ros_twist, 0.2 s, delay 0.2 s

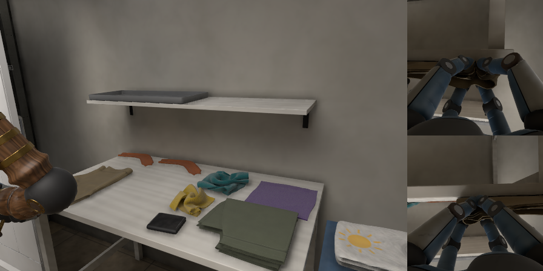R 454 -6 21, 84 4 -54, 36 70 62, 1, tips 0 -6 181, 10 1 183, -2 15 180, -17 3 180. L 453 171 20, 83 -14 -54, -27 75 -61, 12, tips 0 18 177, 15 1 181, -1 -13 180, -6 -1 181. Base. Camera -103 -1020 545, 85 46 -25, 47 -88 -3

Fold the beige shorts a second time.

right_twist: {linear: {x: 0.002, y: -0.003, z: 0.101}, angular: {x: 0.02, y: 0.35, z: 0.06}}
right_gripper: {position: 0.000}
right_thumb: {thumb_x: 0.000, thumb_y: 0.000, thumb_z: 0.000}
right_index: {index_x: 0.000, index_y: 0.000, index_z: 0.000}
right_middle: {middle_x: 0.000, middle_y: 0.000, middle_z: 0.000}
right_ring: {ring_x: 0.000, ring_y: 0.000, ring_z: 0.000}
left_twist: {linear: {x: 0.003, y: -0.003, z: 0.102}, angular: {x: -0.03, y: 0.34, z: -0.02}}
left_gripper: {position: 0.000}
left_thumb: {thumb_x: 0.000, thumb_y: 0.000, thumb_z: 0.000}
left_index: {index_x: 0.000, index_y: 0.000, index_z: 0.000}
left_middle: {middle_x: 0.000, middle_y: 0.000, middle_z: 0.000}
left_ring: {ring_x: 0.000, ring_y: 0.000, ring_z: 0.000}
cmd_vel: {linear: {x: 0.000, y: 0.000}, angular: {z: 0.00}}
